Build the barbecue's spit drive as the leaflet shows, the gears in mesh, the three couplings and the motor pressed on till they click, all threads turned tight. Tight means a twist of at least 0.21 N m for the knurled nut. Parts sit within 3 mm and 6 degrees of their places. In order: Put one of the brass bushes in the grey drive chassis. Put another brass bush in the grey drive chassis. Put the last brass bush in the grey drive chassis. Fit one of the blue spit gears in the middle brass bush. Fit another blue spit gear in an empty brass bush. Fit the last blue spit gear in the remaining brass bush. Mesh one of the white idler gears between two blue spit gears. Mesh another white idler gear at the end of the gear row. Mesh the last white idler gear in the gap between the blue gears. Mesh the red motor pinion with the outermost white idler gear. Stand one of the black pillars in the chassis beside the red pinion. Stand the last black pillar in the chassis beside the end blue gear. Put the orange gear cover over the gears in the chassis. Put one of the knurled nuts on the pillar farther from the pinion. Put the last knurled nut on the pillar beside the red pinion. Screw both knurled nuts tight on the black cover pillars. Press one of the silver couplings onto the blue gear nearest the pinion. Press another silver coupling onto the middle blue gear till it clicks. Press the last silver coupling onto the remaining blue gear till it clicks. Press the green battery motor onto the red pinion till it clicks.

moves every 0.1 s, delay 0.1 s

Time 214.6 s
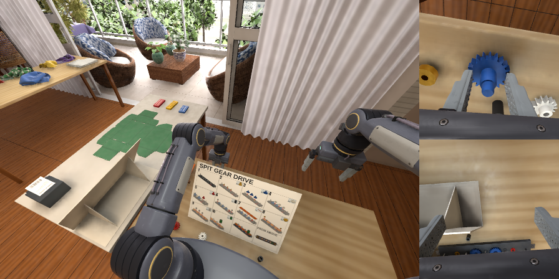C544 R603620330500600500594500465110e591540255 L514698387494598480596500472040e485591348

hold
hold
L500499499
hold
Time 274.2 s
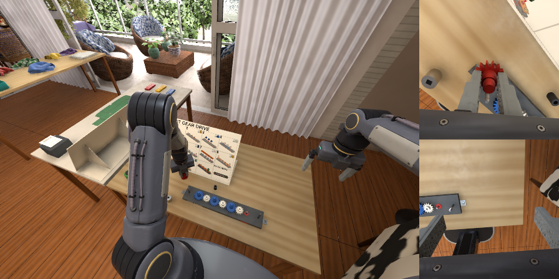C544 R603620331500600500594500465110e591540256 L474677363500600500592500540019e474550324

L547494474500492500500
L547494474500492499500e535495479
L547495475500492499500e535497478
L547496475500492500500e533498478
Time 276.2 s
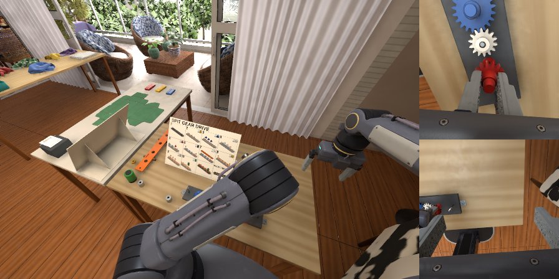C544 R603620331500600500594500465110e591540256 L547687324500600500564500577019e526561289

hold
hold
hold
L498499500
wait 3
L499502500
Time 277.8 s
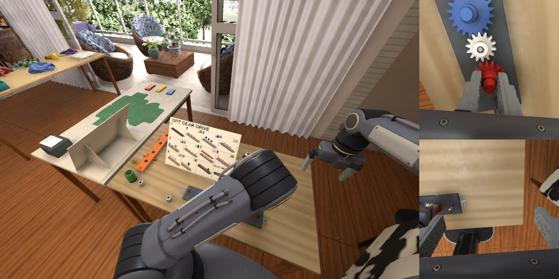C544 R603620331500600500594500465110e591540257 L547690326500600500564500577019e527564292

L498515498
L499514498
hold
hold
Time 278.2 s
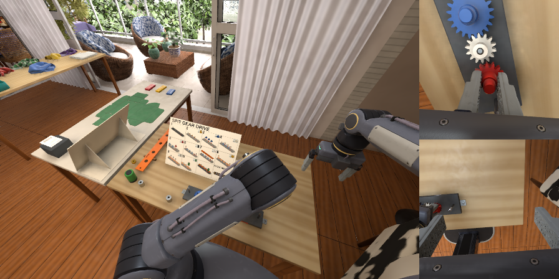C544 R603620331500600500594500465110e591540257 L547692325500600499564501577019e528565293

L499501500
L499486500
L499482500
L499483500
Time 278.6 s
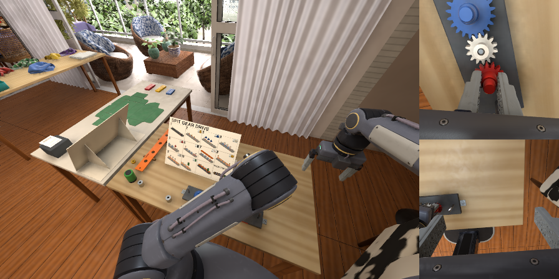C544 R603620331500600500594500465110e591540256 L547690325500600500564500577019e527563291

L499488500
L499492499
L499495499
hold
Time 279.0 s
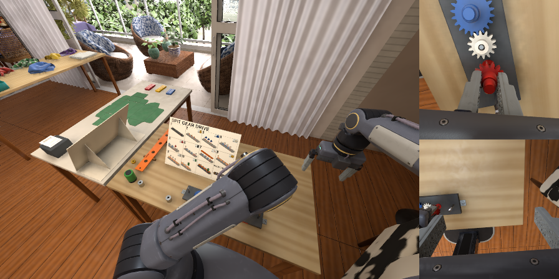C544 R603620331500600500594500465110e591540256 L547686325500600500564500577019e525561290

hold
hold
L499494500
L499489500501500501500
L499494499502499502500
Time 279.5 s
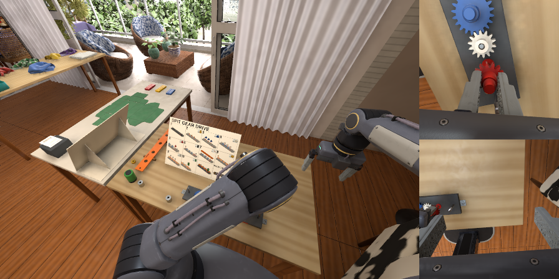C544 R603620331500600500594500465110e591540256 L547684325500600500564500577019e525560288

L499504499504498503500
L499510500504498504500
L499510500504498504500
L499506500
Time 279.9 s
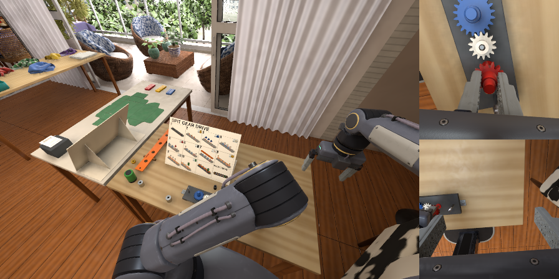C544 R603620331500600500594500465110e591540256 L547687325494600505562500578019e529564283

L499502499
hold
hold
L499502499
L499505499
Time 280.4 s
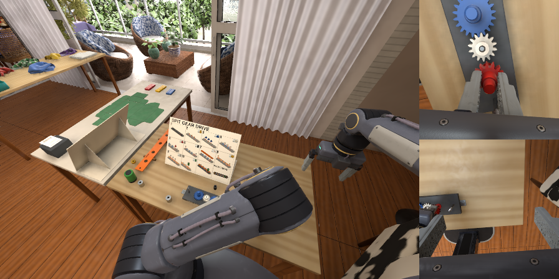C544 R603620331500600500594500465110e591540256 L547688325494600506562499579019e530565283

L499506500
L499505500
L499504499
L499504499
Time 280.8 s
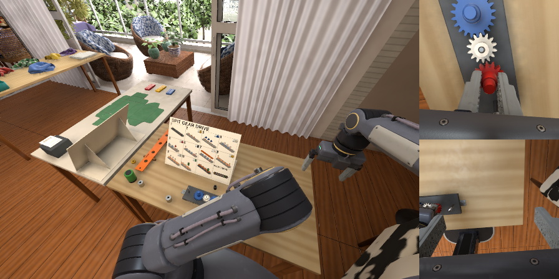C544 R603620331500600500594500465110e591540256 L547690325494600506562499579019e531566284

hold
hold
hold
L499505500
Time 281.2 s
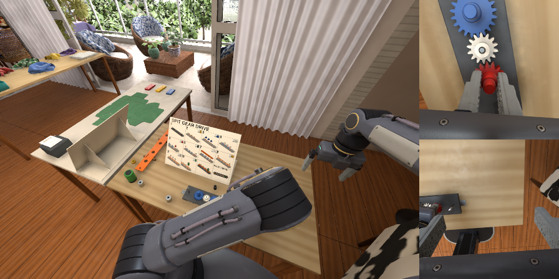C544 R603620331500600500594500465110e591540256 L547691325494600506562500579019e531567284

L499510500
L499510500
L499505500
L499502500
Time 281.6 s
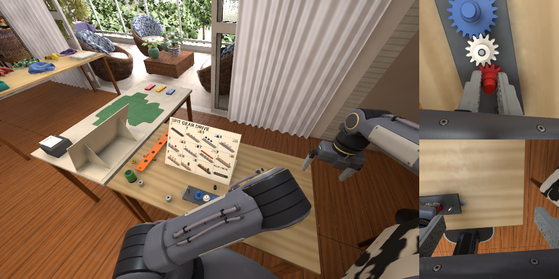C544 R603620331500600500594500465110e591540256 L547695325494600505562500579019e532569285

hold
hold
L499501500500500500510
hold
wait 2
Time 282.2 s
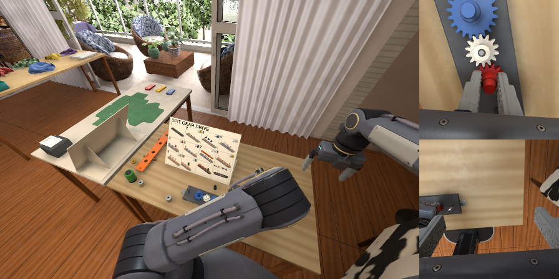C544 R603620331500600500594500465110e591540256 L547695325494600506562499579025e532569286

hold
hold
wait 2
L498492499
L498483499
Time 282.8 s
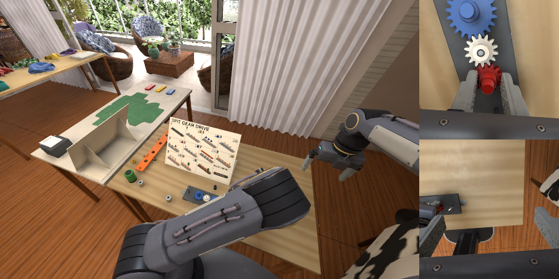C544 R603620331500600500594500465110e591540256 L547695325494600505562500579029e532568285

L498478500500502500500
L497477502500505499500
L490480508500510499500
L483485514499515499509
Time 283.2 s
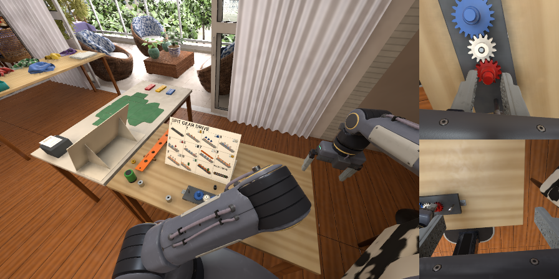C544 R603620331500600500594500465110e591540256 L546686326495600506566499575029e527562285

L475489521498521500500
L471492526498525499500
L466495530499528499500
L465498531499529499500
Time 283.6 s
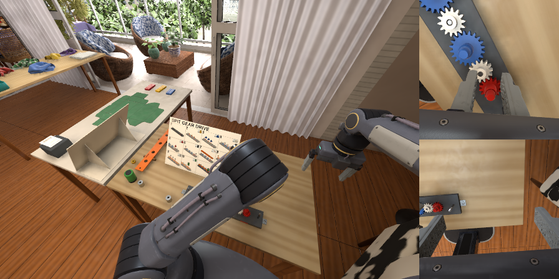C544 R603620331500600500594500465110e591540256 L536682335498600505586499551033e516556299

L465501531498528500500
L466503531498528500500
L467506529498528500500
L467508528498528500500
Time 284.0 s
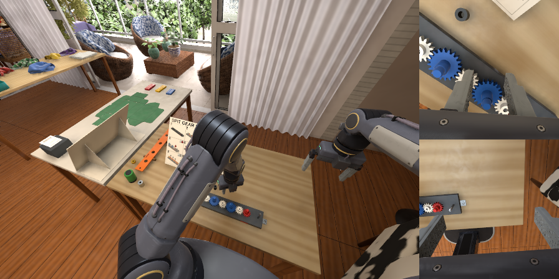C544 R603620331500600500594500465110e591540256 L522683348500600503599500513038e503555316

L471512525498525500500
L477514520499521500500
L485515512499516500500
L492512506500511500500
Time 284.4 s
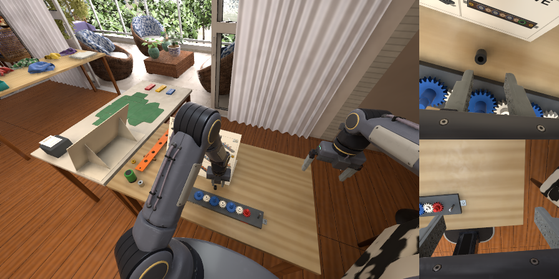C544 R603620331500600500594500465110e591540256 L511688358500600500598500479038e493560327

L497507502500506500500
hold
L499500499
hold
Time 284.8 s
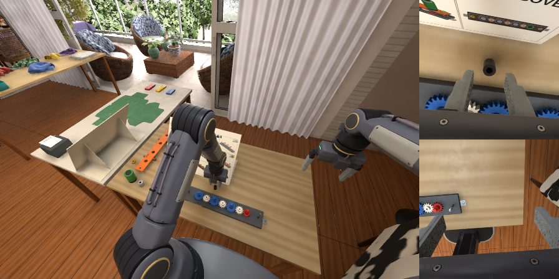C544 R603620331500600500594500465110e591540256 L510691359500600500596500471038e493562329

L500501499
L500507500
L500514501
L500519500
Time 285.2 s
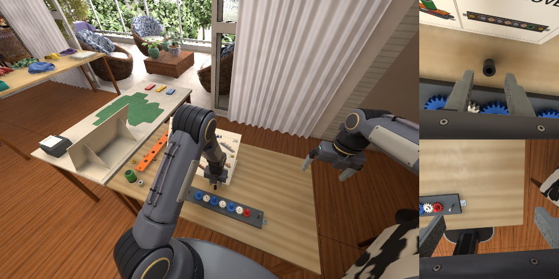C544 R603620331500600500594500465110e591540256 L510693359500600500596500471038e494564331

L500519500
L500514499
L499509499
L499504500501500500500
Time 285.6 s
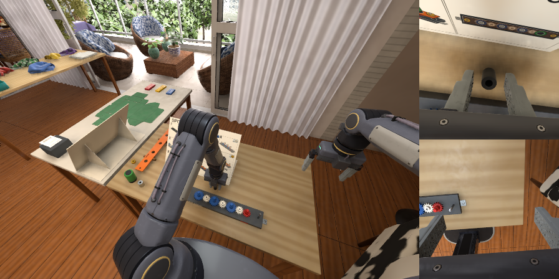C544 R603620331500600500594500465110e591540256 L510700359500600500596500471038e495569333

hold
hold
L499499499500500500462
hold
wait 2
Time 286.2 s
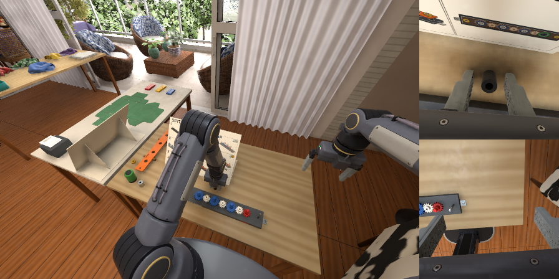C544 R603620331500600500594500465110e591540256 L510701359500600500596500471038e496569333

hold
hold
hold
hold
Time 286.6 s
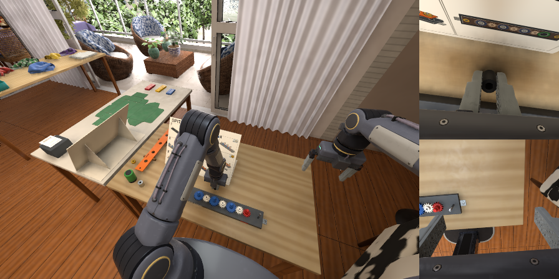C544 R603620331500600500594500465110e591540256 L510701359500600500596500471016e496569333

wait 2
L500491499
L502481497
L509474492
L518472485
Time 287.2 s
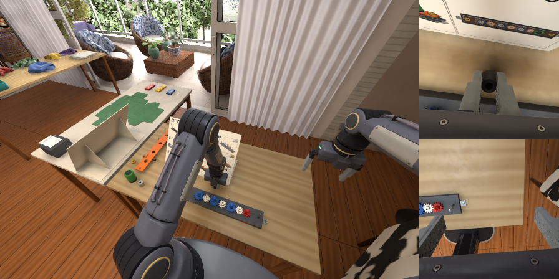C544 R603620331500600500594500465110e591540256 L511696359500600501596500471016e495564330

L529472477
L536475470
L539480467
L541483466
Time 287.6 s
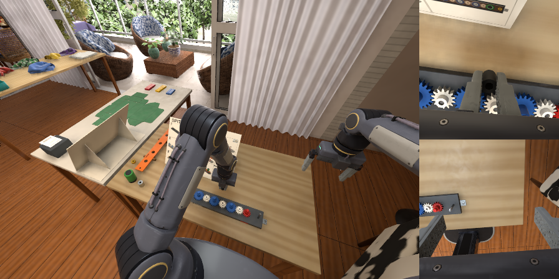C544 R603620331500600500594500465110e591540256 L524685349500600501596500471016e502557317

L543486464
L543488464
L544491464
L543494466
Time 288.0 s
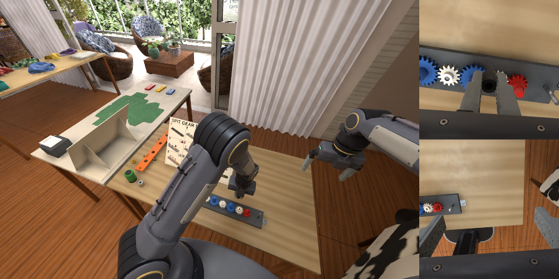C544 R603620331500600500594500465110e591540256 L542680334500600501596500471016e512555304

L539498468
L533501472
L523505480
L514507487
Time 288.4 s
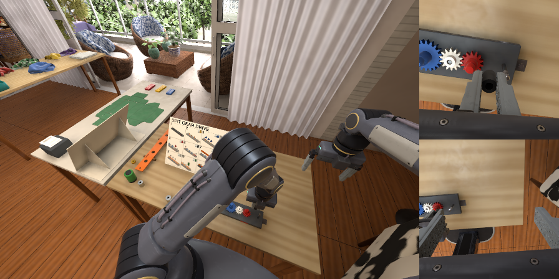C544 R603620331500600500594500465110e591540256 L557679322500600500596500471016e520558296

L507505494
L502502497
hold
hold
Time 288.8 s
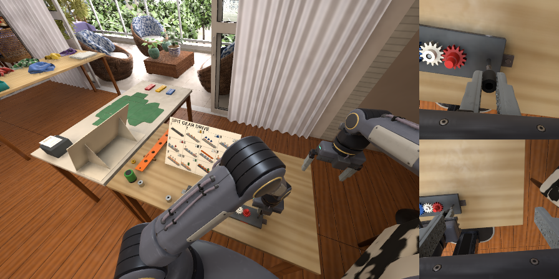C544 R603620331500600500594500465110e591540256 L560681320500600500596500471016e521559295

L498501499
L498504499
L499505499
L499504499
L499504500
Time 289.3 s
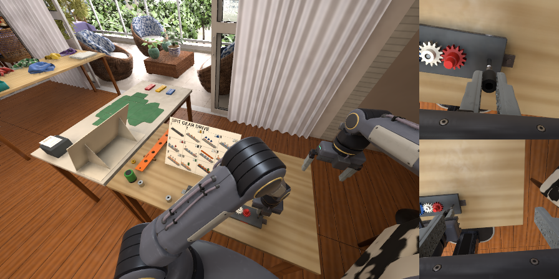C544 R603620331500600500594500465110e591540256 L560683319500600500596500471016e522560295

L498504500
hold
L499500499
hold
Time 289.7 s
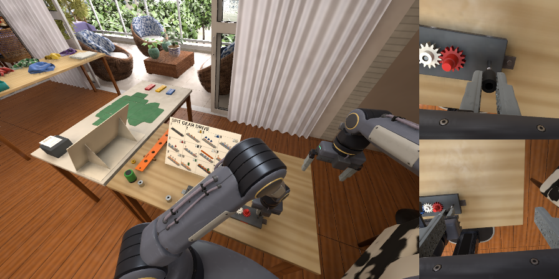C544 R603620331500600500594500465110e591540256 L560684319500600500596500471016e523561296

hold
L499505500
L499511500
L499514500
L499513499
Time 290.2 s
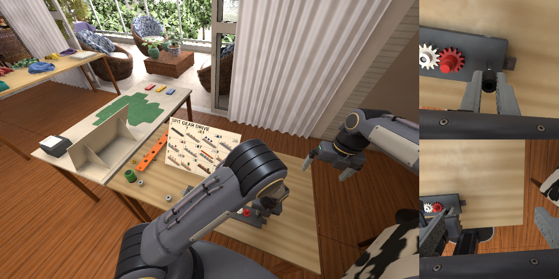C544 R603620331500600500594500465110e591540256 L560687319500600500596500471016e525563297

L499513499
L499513499
L499513499
L499512499
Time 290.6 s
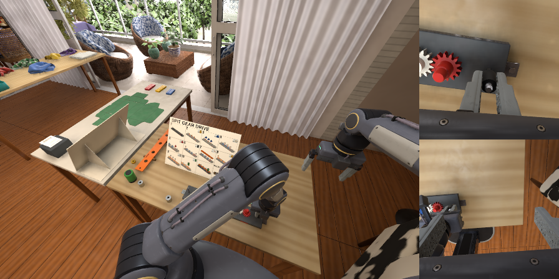C544 R603620331500600500594500465110e591540256 L560693319500600500596500471016e527567298

L499508500
L499505500
hold
hold
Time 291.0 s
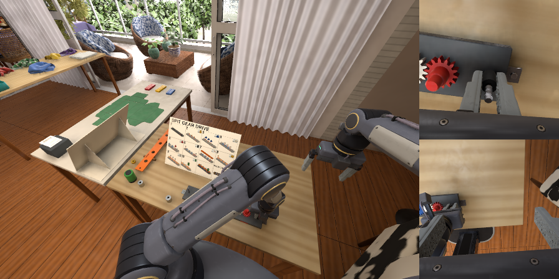C544 R603620331500600500594500465110e591540256 L560697319500600500596500471016e528569299

hold
L499500499501500500510
hold
L499500499500500500500
hold
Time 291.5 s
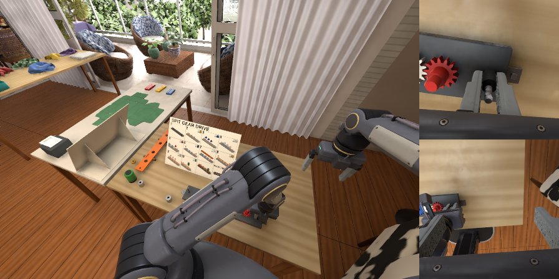C544 R603620331500600500594500465110e591540256 L560697319500600501596500471021e529569298

L499499500
hold
hold
hold
L499491500
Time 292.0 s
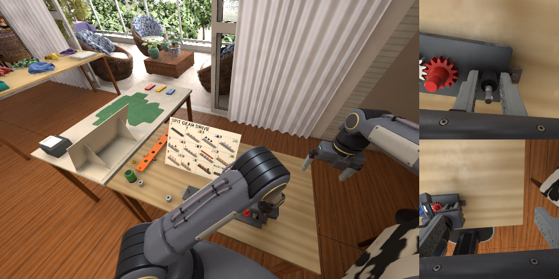C544 R603620331500600500594500465110e591540256 L560697319500600501596500471026e528569298

L499481499
L498470499
L497464499
L493460497
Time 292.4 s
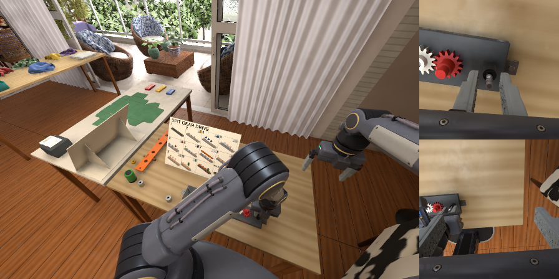C544 R603620331500600500594500465110e591540256 L560686319500600501596500471026e523562296

L485461493e478471485
L474463488
L465465483
L458470480
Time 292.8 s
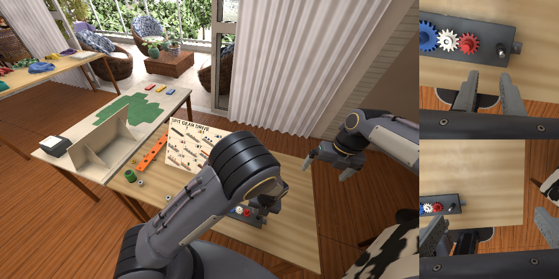C544 R603620331500600500594500465110e591540256 L551671315500600501596500471026e512548289

L457475479
L460482481
L464488483
L472495487
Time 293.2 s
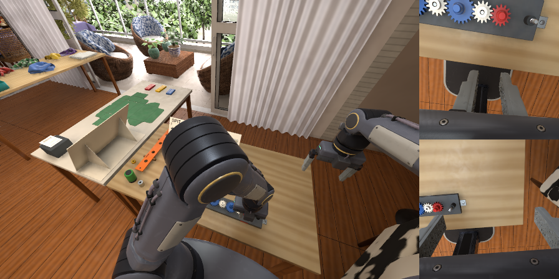C544 R603620331500600500594500465110e591540256 L535662307500600501596500471026e498538284

L480500491
L489501495
L496500498
hold
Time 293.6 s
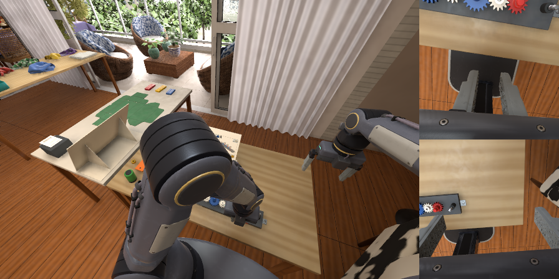C544 R603620331500600500594500465110e591540256 L529662305500600501596500471026e495537283

hold
B502502500
B507507500
B515515500
B523523500
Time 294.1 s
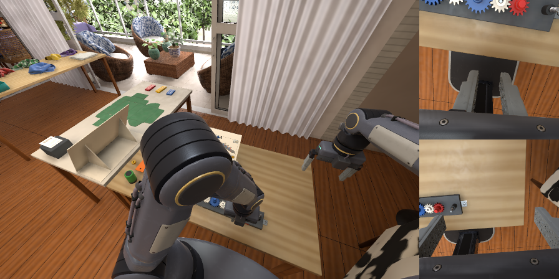C544 R602620331500600500594500465110e591540258 L529662305500600501596500471026e494537284

B531530500
B538536500
B543541500
B546545501
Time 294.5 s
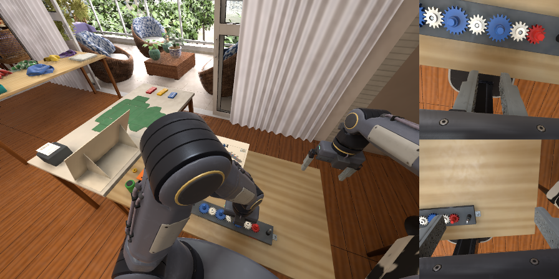C544 R602620331500600500594500465110e591540257 L529662305500600501596500471026e494537283

B549548501
B550549500
B548547500
B548547500
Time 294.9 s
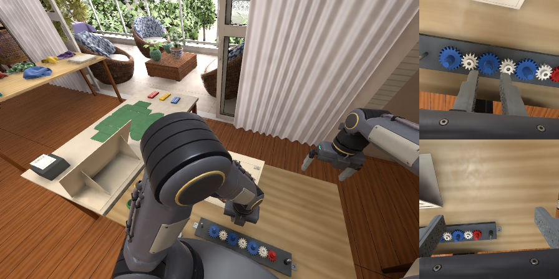C544 R603620331500600500594500465110e591540256 L530663305500600501596500471026e495537282

R499499499 B545543501
B540538501
B533532500
B526526500
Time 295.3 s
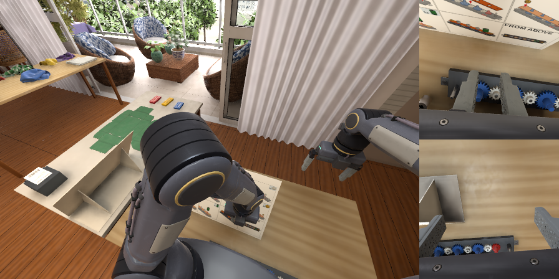C545 R603620330500600500594500465110e591540255 L530663304500600500596500471026e495537281

B518518500
B510510500
hold
hold
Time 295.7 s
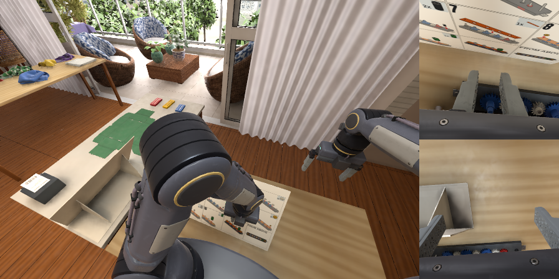C545 R603620330500600500594500465110e591540255 L530662304500600501596500471026e495537282

hold
hold
hold
hold
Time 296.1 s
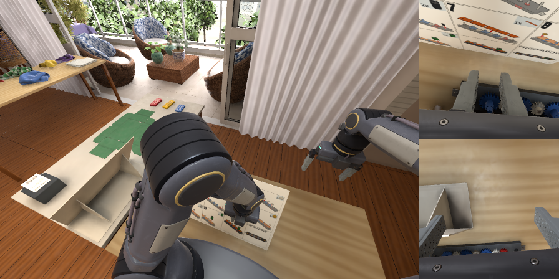C544 R603620331500600500594500465110e591540256 L530663305500600501596500471026e495537283

hold
L499491499499500500512
L499481500
L499469502498500501500
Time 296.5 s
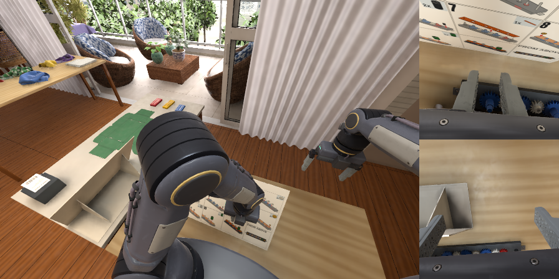C544 R603620331500600500594500465110e591540256 L529659305500600500596500471026e491536282

L500461505497500501500
L501454512496500501500
L501454518495500501500
L501456527495500502500
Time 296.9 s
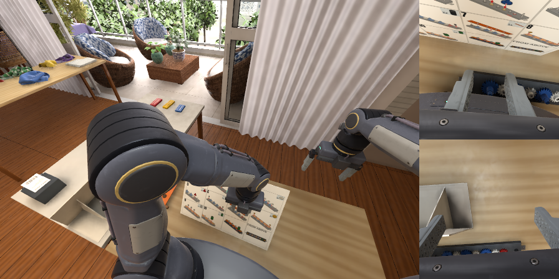C544 R603620331500600500594500465110e591540256 L530641310499600494596500471038e479532282

L501460535495500502500
L499468542496500502500
L496478547496500502500
L492490550495500502500
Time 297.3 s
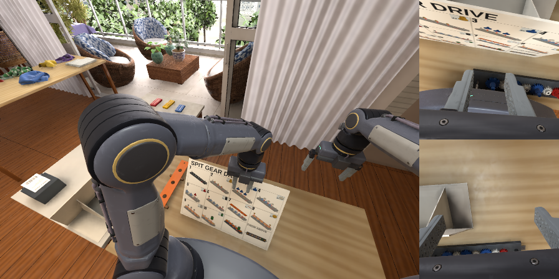C544 R603620331500600500594500465110e591540256 L530628326496599488596500471038e479533289

L489500551495500501500
L485509550496500501500
L482517546496500501500
L479525543496500501500
